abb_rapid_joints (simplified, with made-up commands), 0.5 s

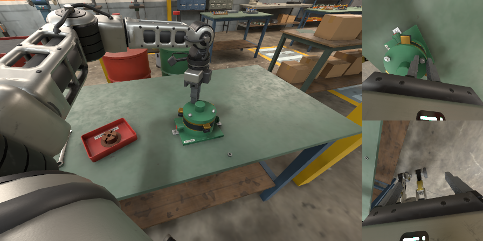R joints 118 58 -95 122 -67 98 -115, 341 -215 1067, 0 0 -100, 0 -100 0, 110. L joints 103 44 -106 83 -80 85 136, 514 257 961, 0 1 -100, 99 16 0, 20. Torso joints 392. Base. Head 34 43. Camera 109 46 1271, 61 41 -68, 56 -83 0
T_ROB_R: MoveAbsJ [118.0,58.1,-94.6,121.9,-67.2,98.4,-115.0], v10, fine, tool0;
T_ROB_R: g_MoveTo 110.0;
T_ROB_L: MoveAbsJ [103.4,43.8,-106.1,82.9,-79.9,84.7,136.4], v10, fine, tool0;
T_ROB_L: g_MoveTo 20.3;
Set_torso [392.1];
Set_base [0.0,0.0,0.0];
Set_head [34.1,43.0];

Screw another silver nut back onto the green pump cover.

T_ROB_L: MoveAbsJ [103.4,43.7,-106.0,82.7,-79.8,84.8,135.9], v10, fine, tool0;
T_ROB_L: g_MoveTo 0.3;
